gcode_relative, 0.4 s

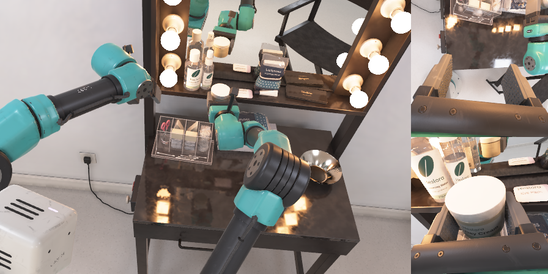R 750 -408 339, 100 1 -6, 1 -100 1, 65. L 613 -150 465, 37 -36 -86, -24 -93 28, 74. Camera -173 -165 1173, 66 -15 -74, -11 -99 11

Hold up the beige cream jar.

T1 G91 G1 X-69.0 Y55.4 Z0.2 A0.1 B0.3 C15.8 S50.0
T2 G91 G1 X-14.6 Y-50.8 Z-30.9 A10.0 B8.0 C-9.7 S74.0
